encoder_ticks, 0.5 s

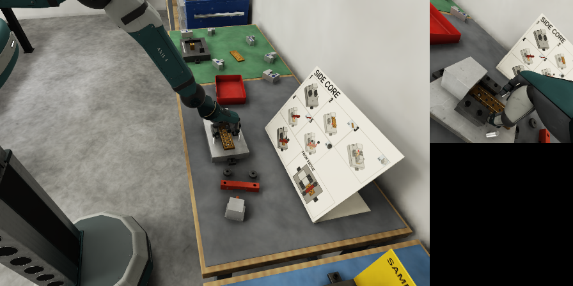R joints 2 83 72 -13 5, 703 -5 58, 2 5 -100, 99 -10 2, 33, tips 15 14 124, 15 80 125, 6 44 75. Torso joints 936. Base. Camera 469 -641 710, 19 67 -72, 96 -28 0
2071,2996,2867,1895,2104,33,15,14,124,15,80,125,6,44,75,936,0,0,2048

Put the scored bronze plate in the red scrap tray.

2071,3022,2841,1896,2104,33,15,13,125,15,80,125,7,43,74,936,0,0,2048
